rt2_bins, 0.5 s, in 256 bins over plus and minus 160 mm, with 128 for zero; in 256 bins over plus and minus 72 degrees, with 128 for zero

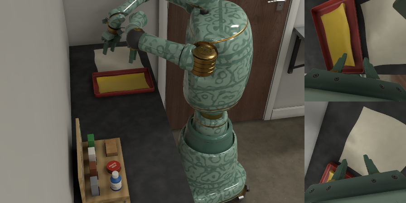R 572 -181 927, 26 3 -97, -50 -85 -16, 50. L 430 -107 930, 12 26 -96, -10 -96 -27, 50. Base. Camera 126 1614 2047, 9 -78 -63, -99 -12 0

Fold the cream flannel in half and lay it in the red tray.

0 126 79 125 120 131 92 139 142 122 127 120 131 92 138 128 128 128
